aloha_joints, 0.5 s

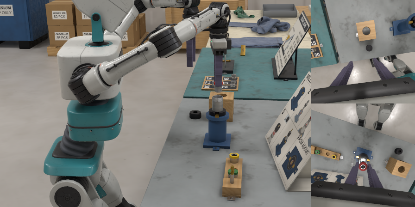R joints 120 10 -100 66 118 -98 55, 505 -47 242, 0 0 -100, 0 100 0, 31. L joints 142 48 -123 101 -57 94 33, 420 270 236, 0 0 -100, -17 -99 0, 76. Torso joints 333. Base. Camera 337 -1846 805, -3 94 -34, 100 2 -3
[2.487, 0.845, -2.149, 1.755, -0.988, 1.638, 0.582, 0.60, 2.092, 0.183, -1.748, 1.146, 2.068, -1.715, 0.954, 0.24, 0.333, 0.000, 0.000, 0.000]

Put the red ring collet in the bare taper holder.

[2.487, 0.845, -2.150, 1.756, -0.989, 1.638, 0.581, 0.60, 2.041, 0.220, -1.759, 1.244, 2.029, -1.646, 0.999, 0.00, 0.333, 0.000, 0.000, 0.000]
